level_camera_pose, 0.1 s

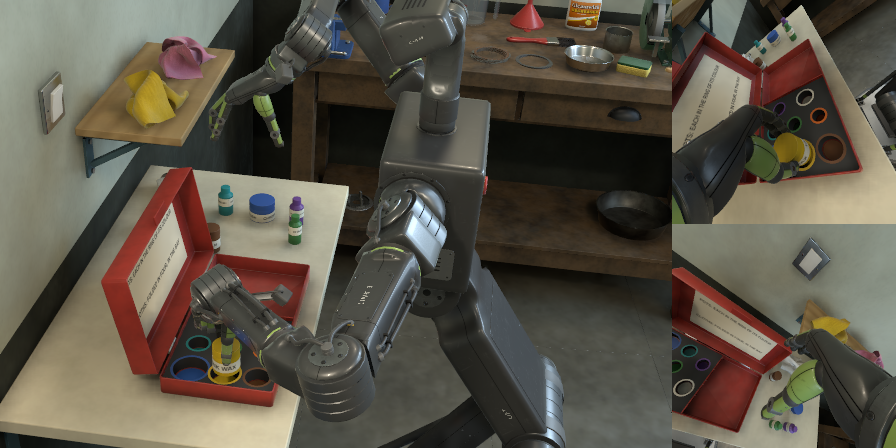R -124 771 1507, 0 100 0, -98 0 17, 96, tips 15 -12 123, 21 106 124, 4 106 125, -13 107 122, -28 104 102. L -140 1039 1242, -1 100 0, 14 0 -99, 41, tips 15 -17 124, 24 -73 125, 6 -73 126, -10 -42 56, -22 -41 51. Base. Camera 1965, 3 53 85, 100 -5 0
R469693627500600500402500517096t500500500i500500500m500500500r500500500l500500500 L465760560499600500514500401041t500500500i500500500m500500500r500500500l500500500 B500500500

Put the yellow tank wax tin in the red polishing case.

L465760560499600500514500401026t501482496i499509498m500509497
